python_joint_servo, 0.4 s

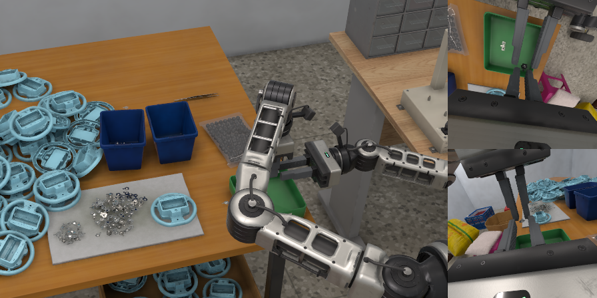R joints 66 -6 -70 58 -39 32 -82, 489 270 132, 0 100 0, 100 0 0, 23. L joints 102 51 -85 84 96 -105 124, 489 299 144, 0 0 -100, -100 0 0, 11. Torso joints 220. Camera -650 806 1304, 71 -24 -66, -30 -95 3
right.servo_j([1.152, -0.103, -1.224, 1.007, -0.684, 0.558, -1.427])
right.gripper.move(0.023)
left.servo_j([1.774, 0.886, -1.476, 1.470, 1.676, -1.835, 2.170])
left.gripper.move(0.011)
torso.move(0.220)

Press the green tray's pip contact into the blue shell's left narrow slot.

right.servo_j([1.155, -0.111, -1.224, 1.000, -0.685, 0.556, -1.426])
left.servo_j([1.773, 0.886, -1.475, 1.471, 1.675, -1.835, 2.172])
left.gripper.move(0.008)
